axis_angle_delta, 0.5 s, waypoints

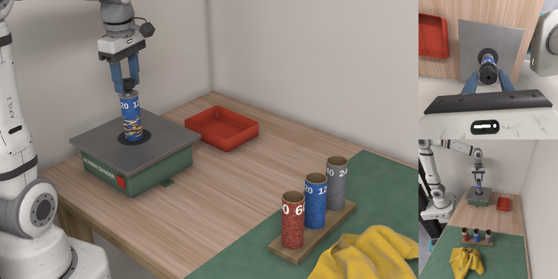R 443 -1 234, -1 0 -100, -99 10 1, 46. Camera -553 -755 773, 76 42 -50, 45 -89 -6

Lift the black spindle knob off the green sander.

position: 0.0 0.0 0.0; rotation: 0.00 0.00 -1.00 55.3; gripper: 2.7
